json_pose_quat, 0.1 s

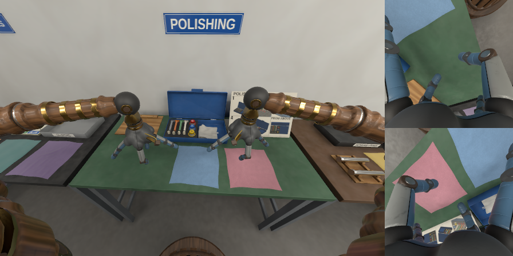R 539 -207 987, 0 0 -100, 99 15 0, 77, tips 0 -48 179, 146 0 158, 0 49 179, -146 0 158. L 502 245 978, 0 0 -100, -97 -25 0, 70, tips 0 45 179, 146 0 158, 0 -44 179, -146 0 158. Base. Camera 120 3 1493, 75 3 -66, 4 -100 0
{"right": {"position": [0.539, -0.207, 0.987], "rotation": [0.003, 0.654, 0.757, -0.001], "gripper": 0.077, "thumb": [0.000, -0.048, 0.179], "index": [0.146, 0.000, 0.158], "middle": [0.000, 0.049, 0.179], "ring": [-0.146, 0.000, 0.158]}, "left": {"position": [0.502, 0.245, 0.978], "rotation": [0.001, -0.792, 0.611, -0.001], "gripper": 0.070, "thumb": [0.000, 0.045, 0.179], "index": [0.146, 0.000, 0.158], "middle": [0.000, -0.044, 0.179], "ring": [-0.146, 0.000, 0.158]}, "base": [0.000, 0.000, 0.000]}

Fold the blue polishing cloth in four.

{"right": {"position": [0.539, -0.204, 0.986], "gripper": 0.078, "index": [0.146, 0.000, 0.157]}, "left": {"position": [0.504, 0.242, 0.977], "gripper": 0.071, "thumb": [0.000, 0.046, 0.179], "index": [0.145, 0.000, 0.158], "middle": [0.000, -0.045, 0.179], "ring": [-0.146, 0.000, 0.157]}}
